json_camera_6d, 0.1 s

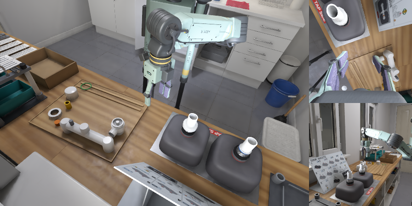R 6 -23 603, -7 69 72, -72 46 -51, 69. Base. Camera 659, 7 -69 -72
{"arm": {"position": [0.006, -0.023, 0.603], "rotation": [0.686, 0.555, -0.470, -0.724, 0.459, -0.514], "gripper": 0.069}, "base": [0.000, 0.000, 0.000]}

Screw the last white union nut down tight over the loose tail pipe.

{"arm": {"position": [-0.054, -0.028, 0.624], "rotation": [0.859, 0.409, -0.309, -0.507, 0.590, -0.629], "gripper": 0.069}, "base": [0.000, 0.000, 0.000]}
